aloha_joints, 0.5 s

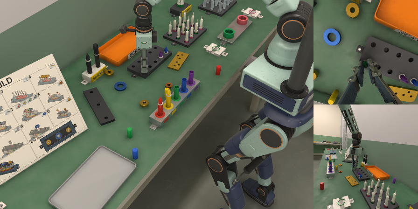R joints -19 46 12 96 -13 39 -7, 493 251 45, 0 1 -100, 71 -71 -1, 13. Torso joints 373. Base. Camera -388 1126 1051, 48 -52 -70, -73 -68 1
[-0.340, 0.803, 0.209, 1.674, -0.228, 0.687, -0.122, 0.09, 0.373, 0.000, 0.000, 0.000]

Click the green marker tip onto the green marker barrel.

[-0.339, 0.662, 0.237, 1.725, -0.199, 0.777, -0.116, 0.05, 0.373, 0.000, 0.000, 0.000]
